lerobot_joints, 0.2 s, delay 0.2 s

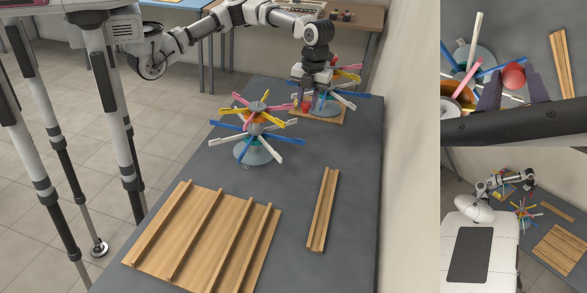R joints -20 107 87 95 73 92 -120, 694 -259 1015, 1 0 -100, 69 -72 0, 32. Torso joints 627. Base. Camera 206 -1047 1538, 20 77 -61, 97 -26 -1
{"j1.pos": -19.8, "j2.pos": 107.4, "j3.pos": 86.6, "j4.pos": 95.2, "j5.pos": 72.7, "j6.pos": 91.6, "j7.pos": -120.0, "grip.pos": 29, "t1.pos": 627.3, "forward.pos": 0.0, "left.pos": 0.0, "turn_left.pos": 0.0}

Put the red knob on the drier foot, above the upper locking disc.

{"j1.pos": -28.7, "j2.pos": 110.3, "j3.pos": 77.3, "j4.pos": 112.9, "j5.pos": 66.2, "j6.pos": 93.4, "j7.pos": -139.5, "grip.pos": 1, "t1.pos": 626.6, "forward.pos": 0.0, "left.pos": 0.1, "turn_left.pos": 0.0}
